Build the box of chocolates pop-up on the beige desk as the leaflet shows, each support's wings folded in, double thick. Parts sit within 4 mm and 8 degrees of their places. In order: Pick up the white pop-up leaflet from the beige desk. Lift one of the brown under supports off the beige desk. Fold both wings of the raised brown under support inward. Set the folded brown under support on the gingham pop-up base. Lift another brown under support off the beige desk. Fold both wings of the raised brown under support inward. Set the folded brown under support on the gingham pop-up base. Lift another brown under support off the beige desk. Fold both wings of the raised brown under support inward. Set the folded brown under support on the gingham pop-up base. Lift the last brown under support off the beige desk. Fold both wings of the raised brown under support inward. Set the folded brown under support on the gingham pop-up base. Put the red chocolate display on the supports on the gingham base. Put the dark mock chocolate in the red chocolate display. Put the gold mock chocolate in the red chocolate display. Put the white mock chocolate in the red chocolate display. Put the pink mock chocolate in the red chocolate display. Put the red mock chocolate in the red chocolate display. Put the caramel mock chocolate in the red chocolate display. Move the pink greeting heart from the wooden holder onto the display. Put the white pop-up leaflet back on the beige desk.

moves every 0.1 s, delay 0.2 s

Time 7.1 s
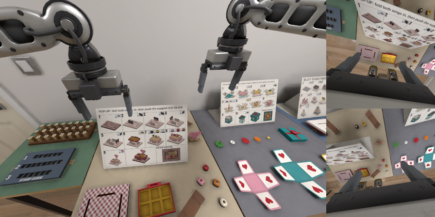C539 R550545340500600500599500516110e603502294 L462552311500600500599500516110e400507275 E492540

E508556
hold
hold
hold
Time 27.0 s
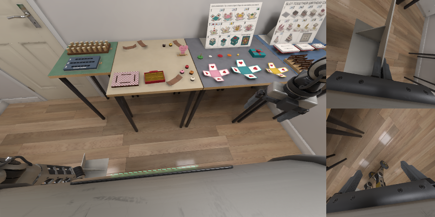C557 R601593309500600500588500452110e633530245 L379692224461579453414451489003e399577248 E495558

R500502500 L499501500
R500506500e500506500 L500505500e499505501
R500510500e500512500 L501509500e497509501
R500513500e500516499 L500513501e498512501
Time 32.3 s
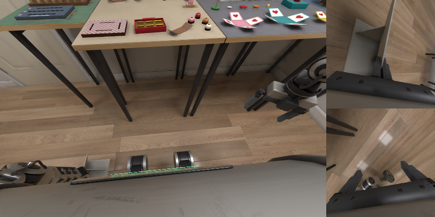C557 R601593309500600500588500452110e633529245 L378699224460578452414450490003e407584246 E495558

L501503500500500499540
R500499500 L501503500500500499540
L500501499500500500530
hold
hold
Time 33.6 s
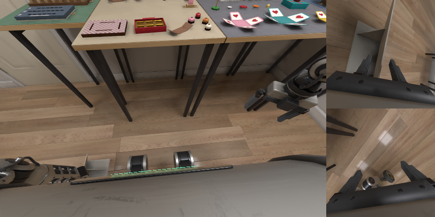C557 R601593309500600500588500452110e633530245 L382692225460579453414451490050e399577249 E495558

L513469516502497499500
L510468525503496499500
L507468535505495498500e482470507
L505467543506494497500e484470508
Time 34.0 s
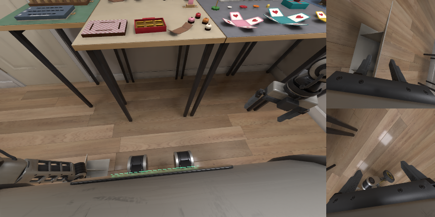C557 R601593309500600500588500452110e633530245 L387680230462580454414451487050e392568250 E495558

L504467547506493497500
L503467548506493497500
L503467549506493497500
L503466549506493497500
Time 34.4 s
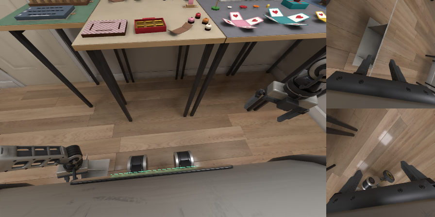C557 R601593309500600500588500452110e633529245 L389666249469586459414456475050e384555252 E495558

L503466549506493497500
L503467549506493498500
L503467549506494498500
L505465547506494497500
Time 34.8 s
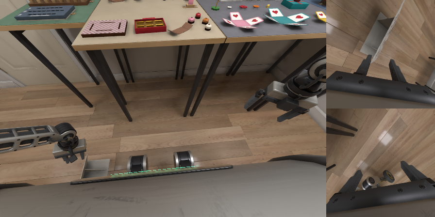C557 R601593309500600500588500453110e633529245 L389651270477590464415463462050e380545252 E495558

L508463542507493497500
L512460536507493498500
L518457529506494498500e498484503
L524455523505494497500
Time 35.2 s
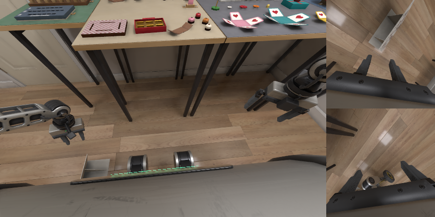C557 R601593309500600500588500453110e633529245 L392635289483594471419470450050e379539253 E495558

L527453518506494497500
L528451515506494498500
L529450515505494498500
L529451515505494497500
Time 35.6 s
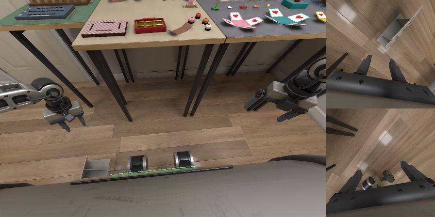C557 R601593309500600500588500452110e633530245 L402615299489597479423478441050e378533253 E495558

L529451515506494497500
L529451515506494497500
L529451515505494497500e504485514
L529450515505494498500
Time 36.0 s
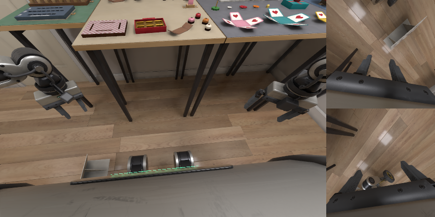C557 R601593309500600500588500452110e633530245 L416591307494599488428488431050e378527255 E495558

L529450515505494498500
L527454515505494497500
L523460513505495498500
L518468510504496498500
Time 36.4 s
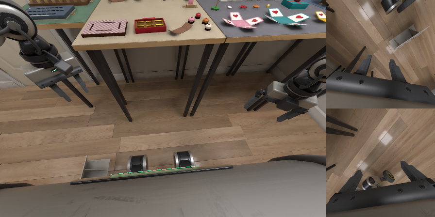C557 R601593309500600500588500453110e633530245 L427572313498600495434495425050e380522260 E495558

L513478507503497499500
L507488504
L503495502
L501499501500500499500
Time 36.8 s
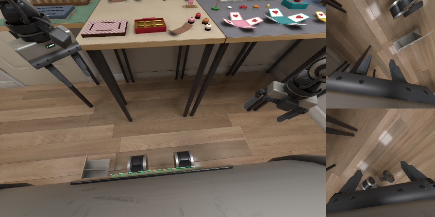C557 R601593309500600500588500453110e633530245 L434559317500600500438500421050e383517266 E495558

L500501500
hold
R500499500 L500499500
R500494500e500494500 L500494500e500491500
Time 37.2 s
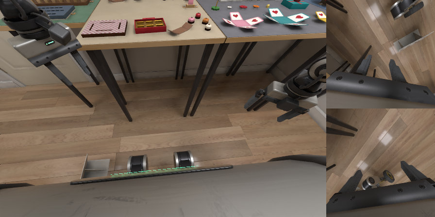C557 R601593309500600500588500452110e633530245 L434559317500600500438501421050e383517267 E495558

R500486500e500486500 L500486500e500483500
R500480500e500479500 L500480500e500478500
R500476500e500476500 L500476500e500476500
R500471500e500476499 L500471500e501475500
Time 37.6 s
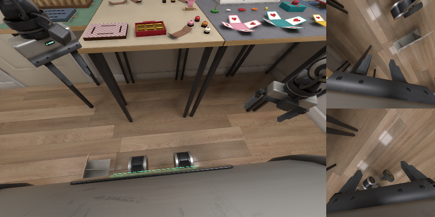C557 R601593309500600500588500452110e633530245 L434559317500600500438501421050e383516267 E495558

R500476500e500480499 L500476500e501478500
R500482500e500483500 L500482500e500482500
R500482500e500483500 L500482500e500483500
R500483500e500483500 L500483500e500484500
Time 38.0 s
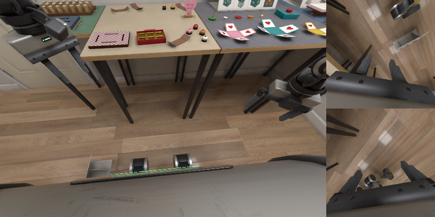C557 R601591309500600500588500453110e633530245 L434557317500600500438501421050e384516267 E495558

R500485500e500484500 L500485500e500484500
R500483501e500483500 L500484500e500483500
R500482500e500481500 L500482500e500482500
R500482500e500481500 L500482500e500482500
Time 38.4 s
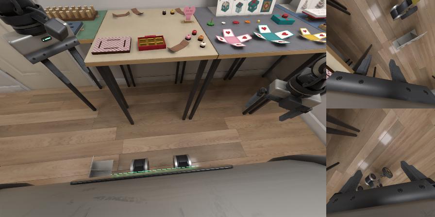C557 R601591309500600500588500453110e633530245 L434557317500600500438500421050e384516267 E495558

R500482500e500482500 L500482500e500482500
R500482500e500482500 L500482500e500482500
R500486500e500482500 L500486500e500483500
R500493500e500485500 L500492500e500488500
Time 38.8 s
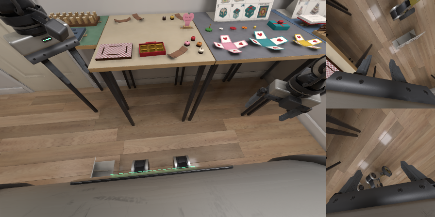C557 R601591309500600500588500453110e633529245 L434557317500600500438500421050e384515267 E495558

hold
hold
hold
hold
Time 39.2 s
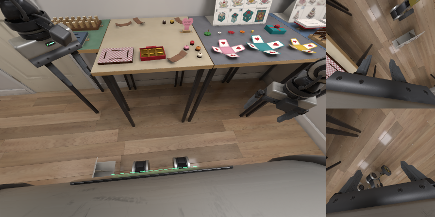C557 R601593309500600500588500452110e633529245 L434559317500600500438500421050e383516267 E495558

R500498500
R500491500
R500483500
R499470500
R496460501
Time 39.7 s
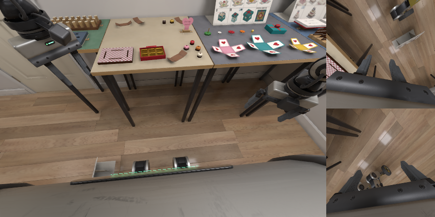C557 R601592309500600500588500452110e633530245 L434559317500600500438500421050e383516267 E495558

R487460504
R477467507
R465475511
R456482514
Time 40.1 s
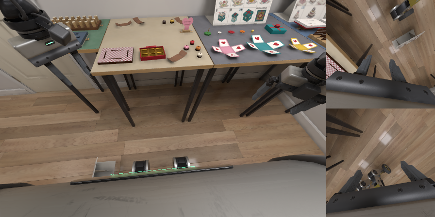C557 R597575310500600501588500453110e633527249 L434559317500600500438501421050e383516267 E495558

R451485515
R451486514e487473545
R451486514e482471545
R452486515e477472544
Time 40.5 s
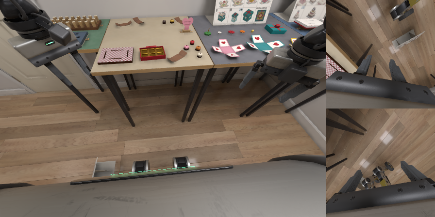C557 R580568315501600500588499452110e630520263 L434559317500600500438500421050e383516267 E495558

R453487515
R457487514
R467490510
R479494506500500501500
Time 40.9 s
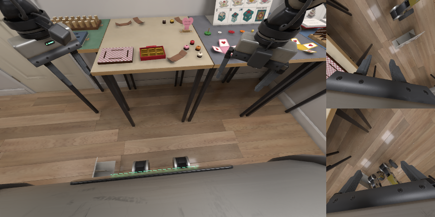C557 R559561320501600500588499452110e620508282 L434559317500600500438500421050e383516267 E495558

R490497503
R497499501
hold
hold
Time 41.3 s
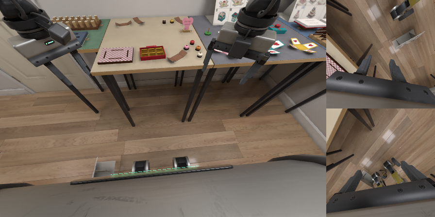C557 R549558323500600500588500452110e613504290 L434559317500600500438500421050e383516267 E495558

hold
B502500501
B510500511
B524501528
R499501502 L499501501 B538502545
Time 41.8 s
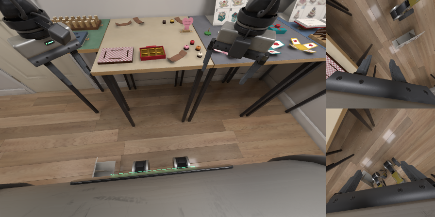C557 R549558323500600500588500452110e613504292 L434559317500600500438501421050e383516267 E495558

R498501503 L498502501 B547502555
B547502555
B539501546
B524501528
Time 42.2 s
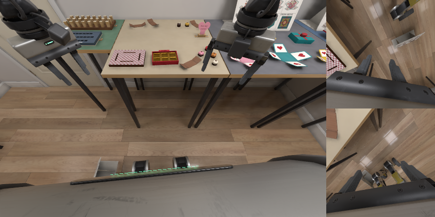C557 R549558323500600500588500452110e613504290 L434559317500600500438501421050e383516266 E495558

R501499498 L501499499 B510501510
B511500500
L501499500 B524500498
B540500500
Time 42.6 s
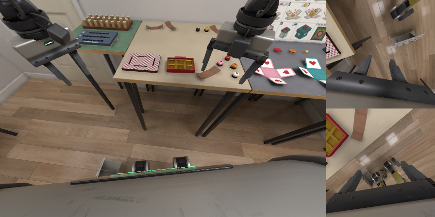C557 R549558323500600500588500452110e613504291 L434559317501600500438501421050e383516268 E495558

B551500501
R500500500 B557500501
B558500500
B554500500
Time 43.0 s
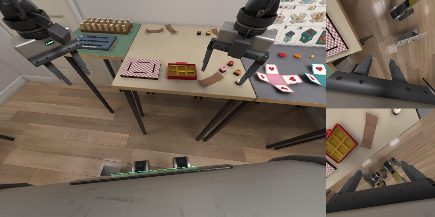C557 R549558323500600500588500452110e613504291 L434559317500600501438501421050e383516267 E495558

B545500500
B531500500
B516500500
B509500495
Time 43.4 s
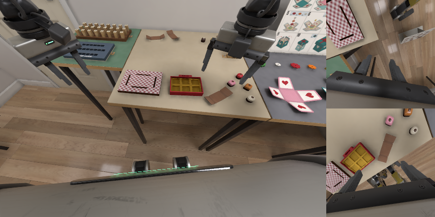C558 R549558323500600500588500452110e613504290 L434559317500600500438500421050e383516266 E495558

B516500480
B532499462
R501502502 L501501503 B545498449
B548497445
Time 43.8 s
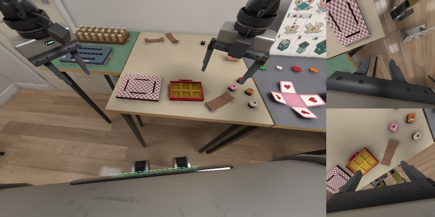C557 R549558323500600500588500452110e613504291 L434559317500600501438501421050e383516267 E495558

R501500500 L501500500 B543498451
B530499466
B514500486
R499499499 L498499497 B507500498
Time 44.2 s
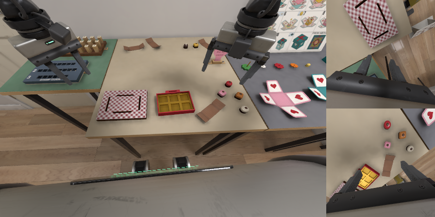C558 R549559323500600500588500452110e614504290 L434559317500600500438500421050e384516269 E495558

B510500502
R499501501 L500501501 B513500501
B509500499
B503500492
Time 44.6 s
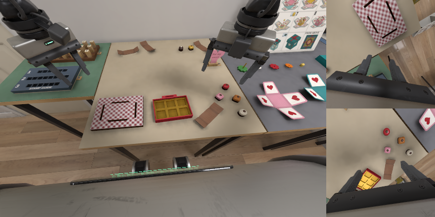C557 R549558323500600500588500452110e613504291 L434559317500600500438501421050e383516267 E495558

B499500480
R501500500 B499500467
R501500500 L501500501 B500500455
B501500445
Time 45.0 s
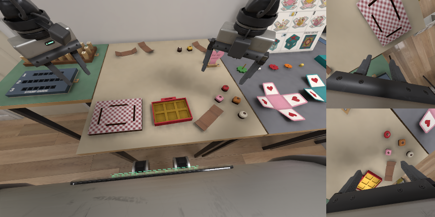C557 R549558323500600500588500452110e614504289 L434559317500600500438501421050e384516269 E495558

R501500500 B500500436
B500500430
R501500499 L501499500 B500500426
B500500424
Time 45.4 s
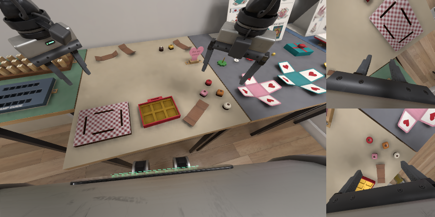C557 R549558323500600500588500452110e614504290 L434559317500600500438500421050e384516267 E495558

B500500425
B500500429
B500500435
B500500443
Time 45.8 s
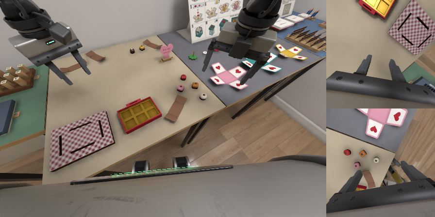C557 R549558323500600500588500452110e614504290 L434559317500600500438500421050e384516267 E495558

B500500453
R499500500 B500500465
L499501499 B500500477
R499500501 B500500490
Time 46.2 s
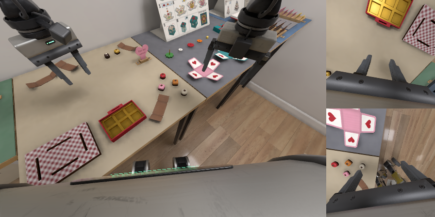C557 R549558323500600500588500452110e614504290 L434559317500600500438500421050e384516267 E495558

R499500501 L498500499
L499500500
hold
hold
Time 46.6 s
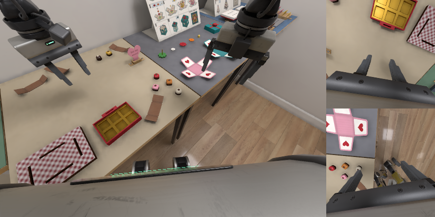C557 R549559323500600500588500452110e613504290 L434559317500600500438500421050e383516267 E495558

hold
E502500
E517492
E543477
E570462
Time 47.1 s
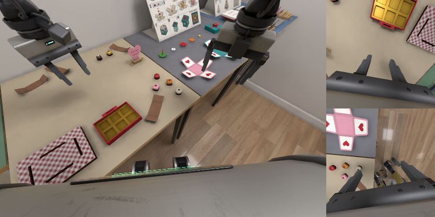C557 R549558323500600500588500452110e613504290 L434559317500600500438501421050e383516267 E495558

E582455
E571462
hold
hold
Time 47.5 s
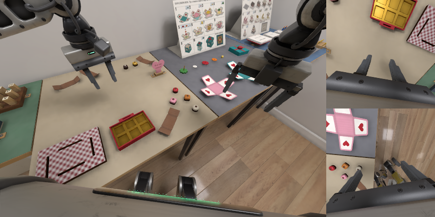C549 R572561304500600500571500430110e625506255 L460561331500600500419501442050e397519297 E511549

hold
hold
hold
hold
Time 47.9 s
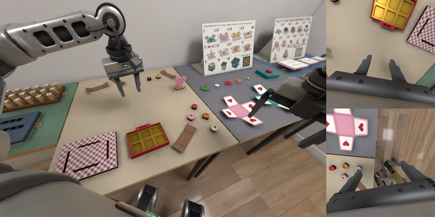C546 R579562296500600500563500423110e626507241 L471562334500600500413500451050e405520307 E517546

hold
R493497504502497505492 L493502504500504500500
R484493510504492511471 L485504509500509500500
R472486517508487519500 L472507515500515500500
R461481523512482526478 L462510521500520500500
R455477527517479530500 L456512525500524500500
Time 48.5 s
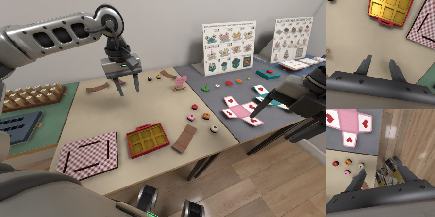C546 R576561298492600503567507426081e627508241 L468563336500600500410500457050e403520306 E517546

R453475529520479531479e502514504 L455512527500526500503
R455474528522482530500 L454512527501526500500
R459474525523484528492 L453513526501527501500
R469480519518489521500 L453512526500527501500
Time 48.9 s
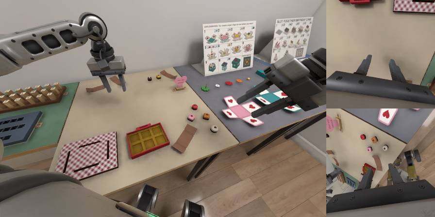C546 R557551308449585515572551454038e627513242 L450568346501600500401501489052e396524299 E517546

R480487513512494514500 L454512527500527500500
R490494506507497507500 L454512527501526500500
L454512526501526500500
R500500500 L454512526501527500503e505500504
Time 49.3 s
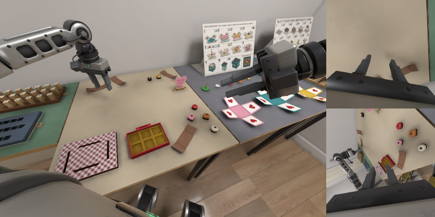C546 R543542316422558522556581483030e627521246 L427574358501600499405501533053e392526295 E517546

L454513527501527501500e509499509
L456512526501526501500
L460510524500524500500
L470508518500518500500
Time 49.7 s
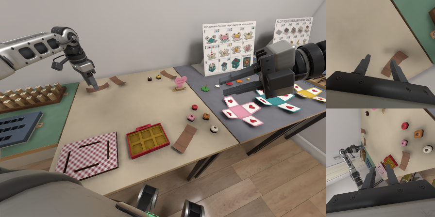C545 R543542317421557523555582485030e627521246 L408579367500600500422501562056e394527297 E517546

L481505512501512501500
L492502507501506501500
hold
hold
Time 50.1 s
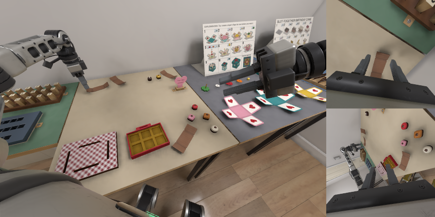C546 R543542317421557523555582484030e627521245 L394582375500600500441501581056e400528303 E517546

hold
hold
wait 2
L500505500500501500500
L500511500
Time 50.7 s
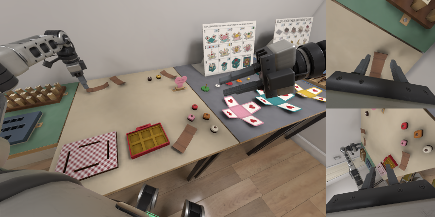C546 R543542317421557523555582484030e627521246 L394583375500600500443500582056e400528303 E517546

L500517500
L500519500
L500515500
L500509500
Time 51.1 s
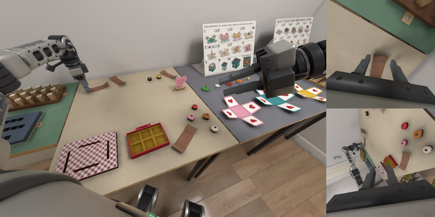C546 R543542316421557523555582484030e627521246 L394589375500600500443500582056e401530304 E517546

L500504500
hold
hold
L500500500500500500485
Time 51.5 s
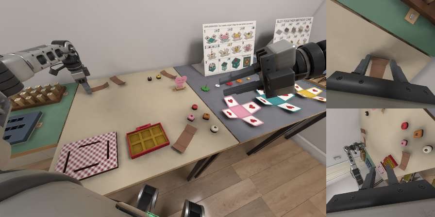C546 R543542316421557523555582484030e627521246 L394591375500600500443500582056e401531304 E517546

hold
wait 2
L500499500
L500495500
L500490500
